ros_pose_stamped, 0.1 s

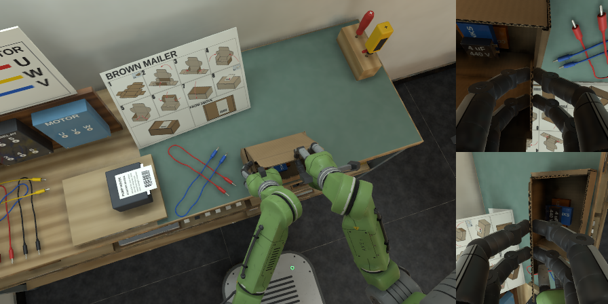R 463 -107 227, 61 1 -79, -79 -1 -61, 0, tips 18 -7 146, 18 5 146, -18 6 145, -18 -7 145. L 489 17 128, 61 0 -79, -5 100 -3, 0, tips 18 6 146, 18 -7 146, -18 -6 146, -18 6 146. Base. Camera 259 161 1092, 30 -8 -95, -26 -97 0
right_pose: {position: {x: 0.4631, y: -0.1074, z: 0.2268}, orientation: {x: -0.675, y: 0.664, z: -0.225, w: 0.229}}
right_gripper: {position: 0.0000}
right_thumb: {thumb_x: 0.0184, thumb_y: -0.0067, thumb_z: 0.1458}
right_index: {index_x: 0.0184, index_y: 0.0054, index_z: 0.1459}
right_middle: {middle_x: -0.0184, middle_y: 0.0055, middle_z: 0.1454}
right_ring: {ring_x: -0.0184, ring_y: -0.0068, ring_z: 0.1451}
left_pose: {position: {x: 0.4890, y: 0.0165, z: 0.1283}, orientation: {x: -0.030, y: 0.945, z: -0.008, w: 0.325}}
left_gripper: {position: 0.0000}
left_thumb: {thumb_x: 0.0185, thumb_y: 0.0055, thumb_z: 0.1458}
left_index: {index_x: 0.0184, index_y: -0.0069, index_z: 0.1460}
left_middle: {middle_x: -0.0184, middle_y: -0.0064, middle_z: 0.1459}
left_ring: {ring_x: -0.0184, ring_y: 0.0062, ring_z: 0.1457}
base: {forward: 0.0000, left: 0.0000, turn_left: 0.000}

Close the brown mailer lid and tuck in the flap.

right_pose: {position: {x: 0.4629, y: -0.1075, z: 0.2275}, orientation: {x: -0.675, y: 0.664, z: -0.225, w: 0.230}}
right_thumb: {thumb_x: 0.0184, thumb_y: 0.0219, thumb_z: 0.1265}
right_index: {index_x: 0.0184, index_y: -0.0354, index_z: 0.1143}
right_middle: {middle_x: -0.0184, middle_y: -0.0327, middle_z: 0.1155}
right_ring: {ring_x: -0.0184, ring_y: 0.0317, ring_z: 0.1153}
left_pose: {position: {x: 0.4889, y: 0.0158, z: 0.1286}, orientation: {x: -0.025, y: 0.945, z: -0.005, w: 0.325}}
left_thumb: {thumb_x: 0.0184, thumb_y: 0.0066, thumb_z: 0.1459}
left_index: {index_x: 0.0184, index_y: -0.0078, index_z: 0.1460}
left_middle: {middle_x: -0.0184, middle_y: -0.0073, middle_z: 0.1458}
left_ring: {ring_x: -0.0184, ring_y: 0.0070, ring_z: 0.1456}
base: {forward: -0.0001, left: -0.0001, turn_left: 0.000}
